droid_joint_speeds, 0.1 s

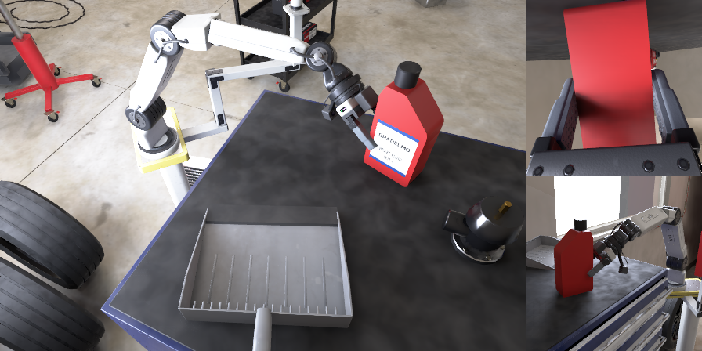R joints -47 28 66 -33 37 41, 606 443 1326, 76 34 -56, -41 91 0, 55. Camera 1009 81 1805, -62 18 -76, 34 94 -5

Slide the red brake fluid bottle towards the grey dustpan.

[0.38, -0.44, 0.64, 1.20, -0.55, -1.42, 0.77]
